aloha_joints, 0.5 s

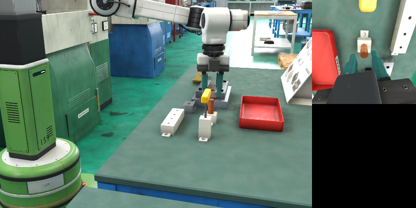R joints -24 78 86 93 -79 -95 9, 778 -201 98, 0 0 -100, -97 -23 0, 34. Torso joints 393. Base. Camera 911 -1238 398, -28 91 -31, 96 29 -1
[-0.419, 1.370, 1.497, 1.615, -1.371, -1.650, 0.154, 0.36, 0.393, 0.000, 0.000, 0.000]

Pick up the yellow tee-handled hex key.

[-0.360, 1.405, 1.408, 1.594, -1.404, -1.734, -0.259, 0.79, 0.393, 0.000, 0.000, 0.000]
